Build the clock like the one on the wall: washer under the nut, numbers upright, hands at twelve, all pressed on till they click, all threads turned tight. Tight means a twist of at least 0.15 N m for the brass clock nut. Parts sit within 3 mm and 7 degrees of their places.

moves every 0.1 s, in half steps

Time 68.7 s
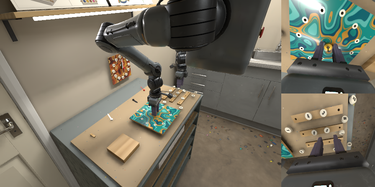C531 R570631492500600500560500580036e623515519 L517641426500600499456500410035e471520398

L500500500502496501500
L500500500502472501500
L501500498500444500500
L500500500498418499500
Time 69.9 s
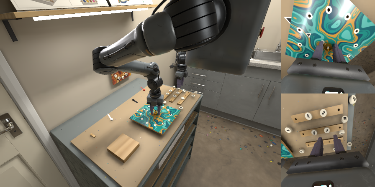C531 R570631492500600500560500580036e623515519 L517641426500600500598500482034e466538384

L500502500500390500500
L500500500500390500500
L500500500500392500500
L500500500500392500500e504512493
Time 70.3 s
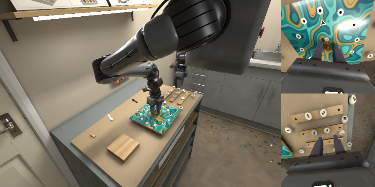C531 R570631492500600500560500580036e623515519 L517641426501600500580499560034e467546378

L500500500500390500500e502500501
R500500500 L500500503500390500500e500498503
L500500500500390500500e501496506
L500500500500390500500e500498503
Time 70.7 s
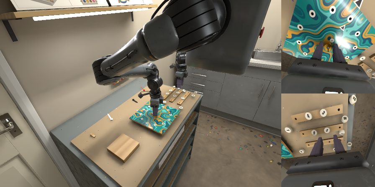C531 R570631492500600500560500580036e623516519 L517641426500600500509500600034e467546378

L500500500500390500500e502502501
L500500500500390500500e501504498
L500498500500392500500e500498503
L500500500498392499500e500498503
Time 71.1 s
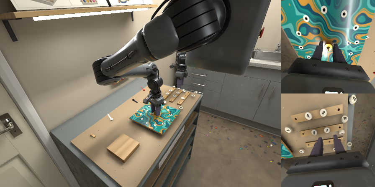C531 R570631492500600500560500580036e623516519 L517641426500600500432500574034e467546379

L500500500500390500500e500498503
L500500500500390500500e501502498
L500500500500394500500e501502498
L500500500500408500500
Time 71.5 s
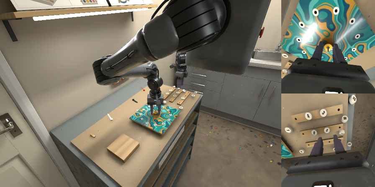C531 R570631492500600500560500580036e623515519 L517641426500600500400500501034e468546379

L500500500500430500466e502512491
L500502497500460500500
L500500500
hold
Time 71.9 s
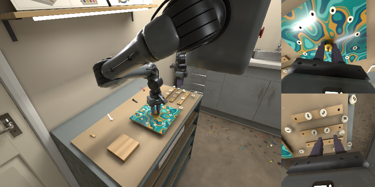C531 R570631492500600500560500580036e623516519 L517641425500600500406500467025e468548377

hold
hold
L500500500500504500500
L500500500500528500500
L500500500500556500500
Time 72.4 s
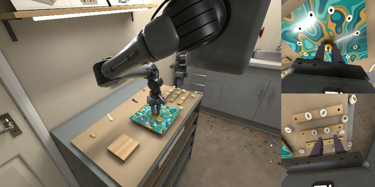C531 R570631492500600500560500580036e623515519 L517641426500600500403500476025e468547378

L500500500500582500500e495474519
L502500501500600500500
L500500500500608500500
L502500501500610500500e498466524
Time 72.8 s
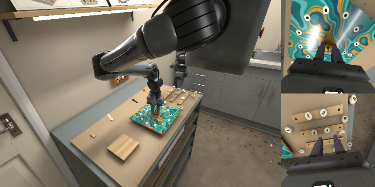C531 R570631492500600500560500580036e623516519 L517641426500600500411500545025e467542382

L502500501500610500500
L502500501500610500500
L500500500500610500500e504462529
L502500501500610500500
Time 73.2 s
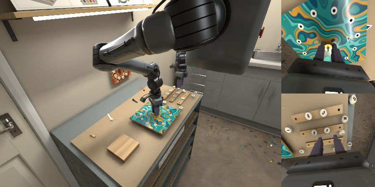C531 R570631492500600500560500580036e623515519 L517641426500600500474500596025e467533387

L502500501500610500500
L501500498500608500500e510458532
L501500498500610500500e513466529
L501500498500610500500e507484514
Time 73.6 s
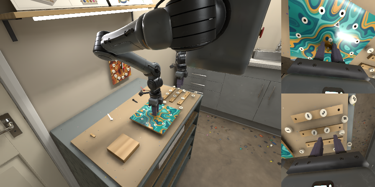C531 R570631492500600500560500580036e623516519 L517641426500600500554500584025e469525394

L500500500502610501500e502494504
L500500500502610501500e502500501
L500500500500608500500e500500500
L500500500500610500500e498504496
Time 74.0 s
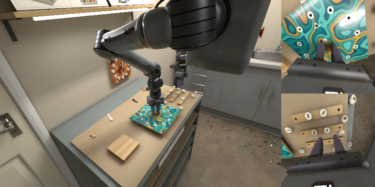C531 R570631492500600500560500580036e623515519 L517641426500600500598500518025e469525394

L498500499500610500500e500498500
L498500499500610500500e500494503
L500500500500610500500e498502499
L500500500500610500500e498508496
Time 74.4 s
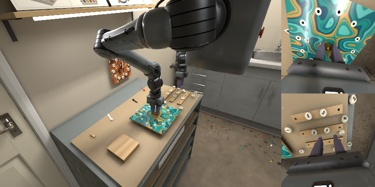C531 R570631492500600500560500580036e623516519 L517641426500600500579500439025e469525394

L500500500500610500500e502500501
L500500500500610500500e500498500
L500500500500608500500
L500500500500606500500
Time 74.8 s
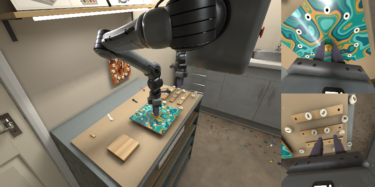C531 R570631492500600500560500580036e623515519 L517642426500600500508500400025e470524395

L500500500500592500500
L500500500500570500500
L499500502500540500500
hold
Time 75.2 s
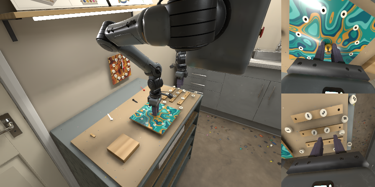C531 R570631492500600500560500580036e623515519 L517642425500600499457499410025e473518400

hold
L499500502502498501510
L499500502500500500509
L500500500500500500500
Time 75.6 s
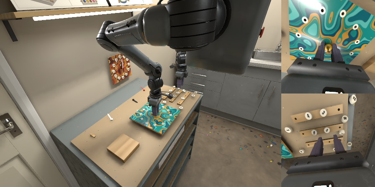C531 R570631492500600500560500580036e623515519 L517642426500600499456499410026e473518400

hold
L501500498500496500500
L500500500500472500500
L500500500500444500500
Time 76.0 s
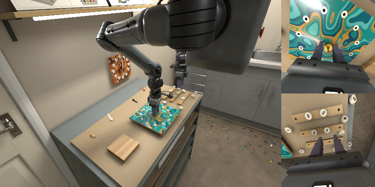C531 R570631492500600500560500580036e623515519 L517641426500600500464500407034e472519399

L500500500500418500500
L500500500500400500500
L500500500500392500500
L500500500500390500500
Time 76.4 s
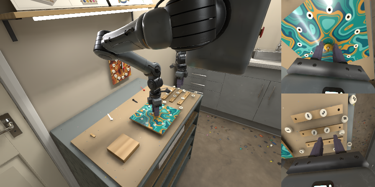C531 R570631492500600500560500580036e623515519 L517641426500600500534499406034e469527393

L500500500500390500500
L500500500500390500500
L500500500502392501500
L500502500502392501500
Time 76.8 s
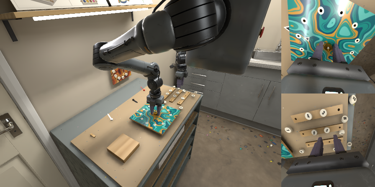C531 R570631492500600500560500580036e623515519 L517641426500600500592500462034e467535386

L500502500500390500500
L500500500500390500500
L500500500500392500500
L500500500500392500500
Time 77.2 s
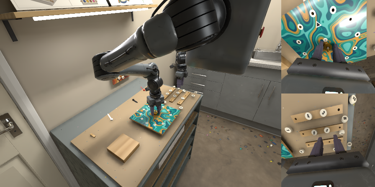C531 R570631492500600500560500580036e623515519 L517641426500600500591500543034e467543380

L500500500500390500500
L500500500500390500500e502510494
L500500500500390500500e501496506
L499500502500390500500e499496504
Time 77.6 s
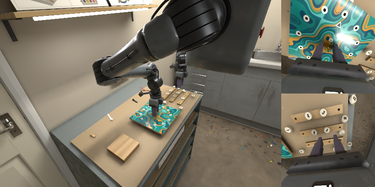C531 R570631492500600500560500580036e623515519 L517641426500600500529500596034e468547378

L501500498500390500500e500496503
L500500500500392500500e502500501
L502500501500390500500e500502500
L500500500500390500500e501504498
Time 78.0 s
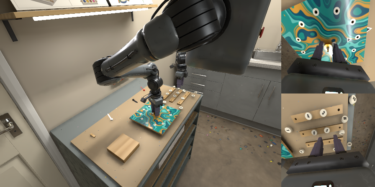C531 R570631492500600500560500580036e623516519 L517642426500600500449500586034e468547378

L500500500500390500500e499496502
L500500500500390500500e499498502
L500500500500390500500e499498502
L500500500500394500500e501504496
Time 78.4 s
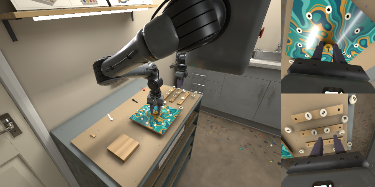C531 R570631492500600500560500580036e623516519 L517642426500600500402500520034e468546379

L500500500500410500500e500498500
L501500498500430500466
L500500500500460500500e498502499
hold
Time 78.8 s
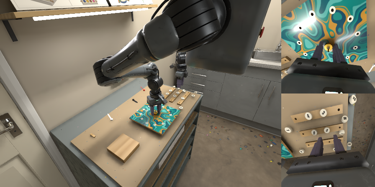C531 R570631492500600500560500580036e623516519 L517642426500600500405500468034e468547378

hold
hold
hold
L500500500500504500500
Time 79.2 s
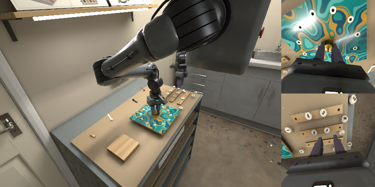C531 R570631492500600500560500580036e623516519 L517642426500600500405500468025e468547378

L500500500500528500500
L500500500500556500500
L502500501500582500500
L502500501500600500500e495466522
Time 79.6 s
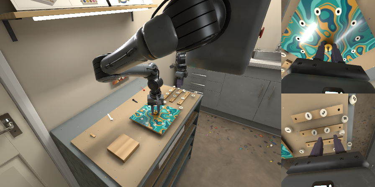C531 R570631492500600500560500580036e623516519 L517642426500600500401500516025e467544380

L502500501500608500500
L500500500500610500500
L500500500500610500500e498462527
L502500501500610500500
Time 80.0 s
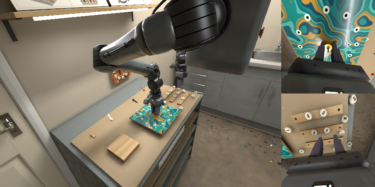C531 R570631492500600500560500580036e623516519 L517642426500600500445500584025e467536386

L502500501500610500500
L502500501500610500500e507460529
L502500501500610500500
L500500500500610500500
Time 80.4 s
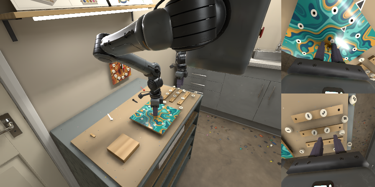C531 R570631492500600500560500580036e623515519 L517642426500600500525500597025e468528392

L500500500500608500500e504484511
L500500500500608500500e502496504
L500500500500610500500e502500501
L500500500500610500500e502498501
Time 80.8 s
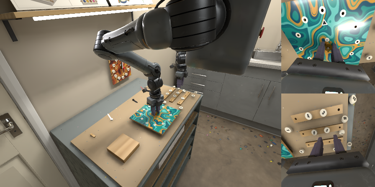C531 R570631492500600500560500580036e623516519 L517642426500600500588500547025e469525394

L500500500500610500500e502498501
L500500500500610500500e500496503
L500500500500610500500e500502500
L500500500502610501500e498506496
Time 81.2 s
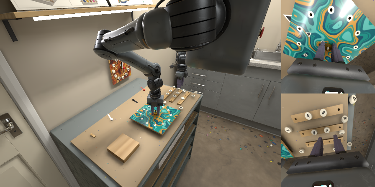C531 R570631492500600500560500580036e623516519 L517642426500600500594500466025e469525394

L500500500500610500500e502500501
L500500500500610500500e502494504
L500500500500610500500e498500499
L500500500500608500500e498506496
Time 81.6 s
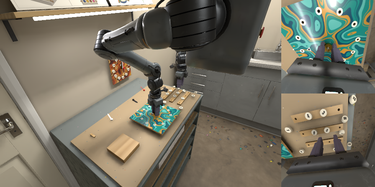C531 R570631492500600500560500580036e623515519 L517642426500600499538499408025e469525394

L500500500500610500500e500494503
L500500500500608500500
L500500500500592500500
L500500500500570500500
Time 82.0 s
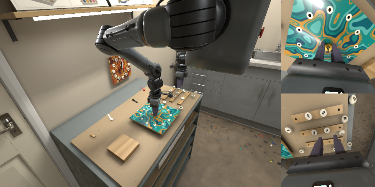C531 R570631492500600500560500580036e623515519 L517642426500600499466499406025e471522397

L500500500500538500500
L500500500500512500500
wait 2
L500500500500500500510
L500500500500500500509
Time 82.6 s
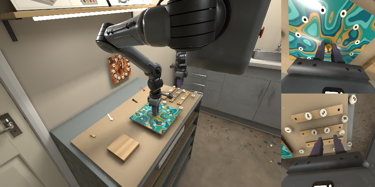C531 R570631492500600500560500580036e623515519 L517642426500600499456499410025e472520399

hold
hold
hold
hold
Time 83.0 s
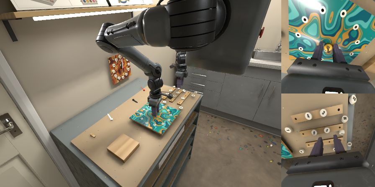C531 R570631492500600500560500580036e623515519 L517642426500600499456499410034e472520399

L500500500500486500500
L500500500500458500500
L500500500500430500500
L500500500500408500500
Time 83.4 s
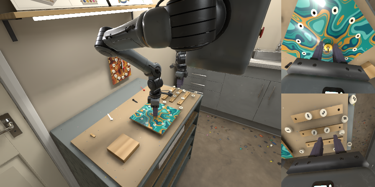C531 R570631492500600500560500580036e623515519 L517642426500600499494499400034e470523396

L500500500500396500500
L500500500500390500500
L500500500502390501500
L500500500502390501500
